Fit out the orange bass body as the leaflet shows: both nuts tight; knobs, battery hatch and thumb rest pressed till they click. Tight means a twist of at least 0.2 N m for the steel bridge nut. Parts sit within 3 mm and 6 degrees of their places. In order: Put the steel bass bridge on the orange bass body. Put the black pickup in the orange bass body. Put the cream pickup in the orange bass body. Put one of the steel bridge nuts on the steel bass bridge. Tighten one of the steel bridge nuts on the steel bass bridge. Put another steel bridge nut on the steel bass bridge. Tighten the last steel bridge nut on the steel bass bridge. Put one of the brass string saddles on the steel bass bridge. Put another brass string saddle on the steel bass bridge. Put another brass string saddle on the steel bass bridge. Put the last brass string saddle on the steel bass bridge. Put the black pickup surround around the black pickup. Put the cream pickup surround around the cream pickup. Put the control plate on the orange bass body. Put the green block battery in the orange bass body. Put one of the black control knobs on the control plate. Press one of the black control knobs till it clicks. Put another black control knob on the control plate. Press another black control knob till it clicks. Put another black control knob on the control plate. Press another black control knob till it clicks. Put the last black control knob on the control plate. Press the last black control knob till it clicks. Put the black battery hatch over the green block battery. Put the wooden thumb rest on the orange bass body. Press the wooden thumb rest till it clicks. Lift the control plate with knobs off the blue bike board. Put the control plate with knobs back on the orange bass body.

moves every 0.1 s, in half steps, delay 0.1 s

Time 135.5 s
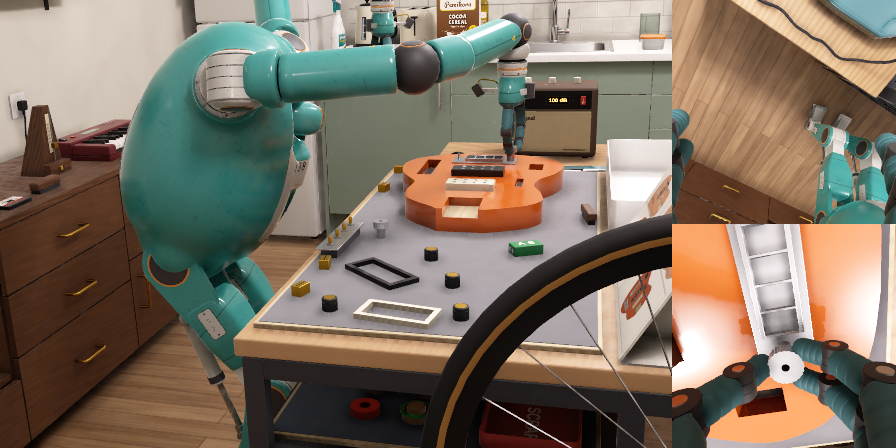C517 R586596689500600499550501587012t500484645i512514645m488512646e533547638 L528569807500600500520500402126t500575645i512426647m488426647e456507828

R503498504502554500500
R503498504502554500500
R503498504502552500500
R503498504500540500500
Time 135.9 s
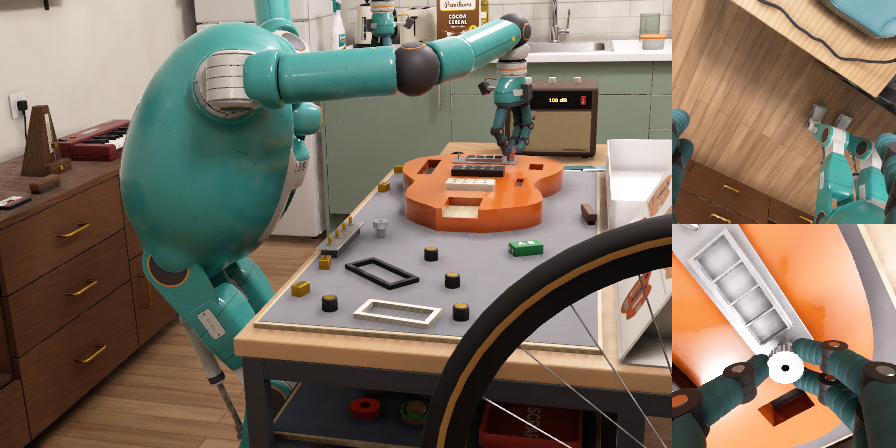C517 R586596689500600500579500561012t500484645i512514645m488512646e533547638 L528569807500600500520500402126t500575645i512426647m488426647e456507828

R503498504500526500500e500492502
R500500500500494500500
hold
hold
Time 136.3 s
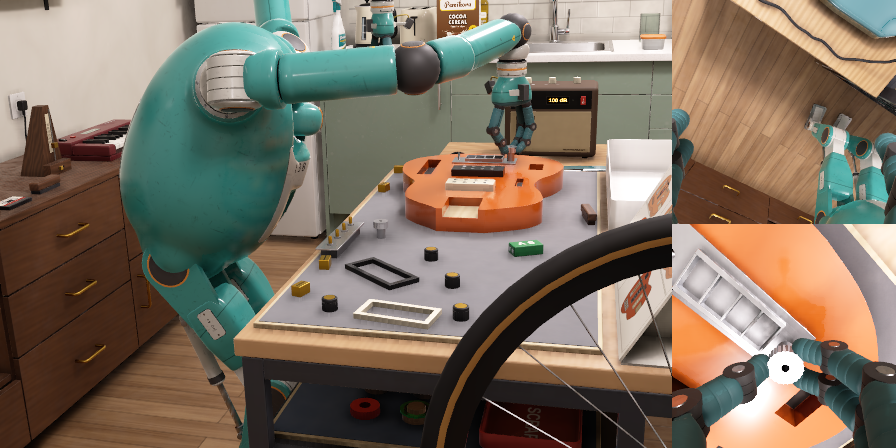C517 R586596689500600500585500553012t500484644i512514645m488512646e533547637 L528569807500600500520500402126t500575645i512426647m488426647e456507828

hold
hold
R502500502500518500500
R502500502500538500500
R500500502500546500500
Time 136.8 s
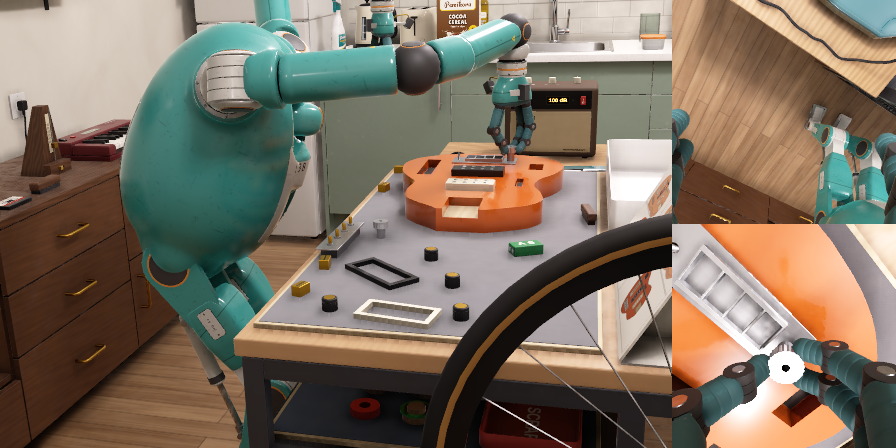C517 R586596689499600500589501546012t500484644i512514645m488512646e533547638 L528569807500600500520500402126t500575645i512426647m488426647e456507828

R502500502500548500500
R502500500500548500500
R502500500500548500500
R502500500500548500500
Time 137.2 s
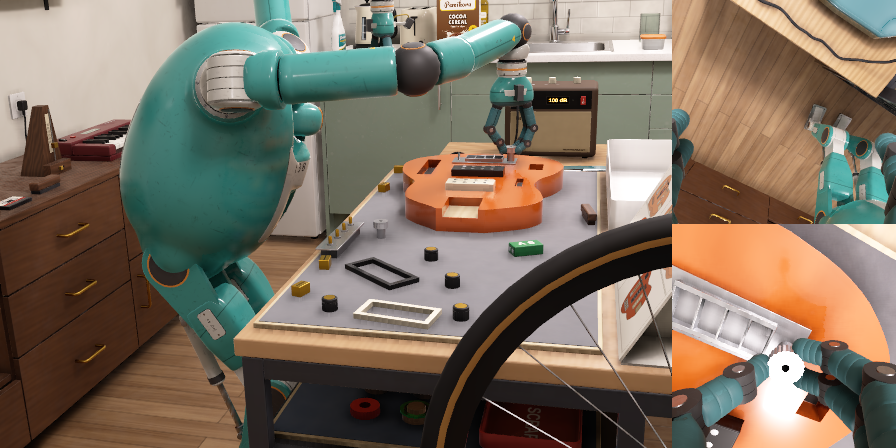C517 R586596689499600500599501513012t500484644i512514645m488513646e533548638 L528569807500600500520500402126t500575645i512426647m488426647e456507828

R502500500500546500500
R502500500500530498500
hold
hold
